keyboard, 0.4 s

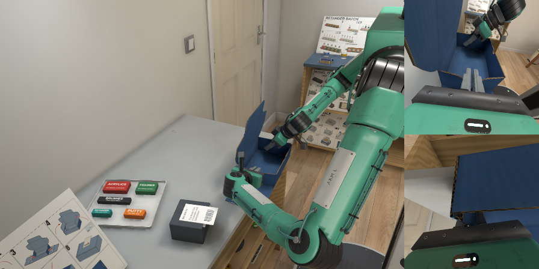R 241 797 1186, -54 76 36, -47 9 -88, 16. L 156 764 974, 48 34 81, 86 2 -51, 6. Base. Camera 1649, -4 52 86, 100 7 0

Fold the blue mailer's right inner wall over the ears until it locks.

R> a1 r7 s5 k6 q2 j2 z14 L> f2 s1 z2
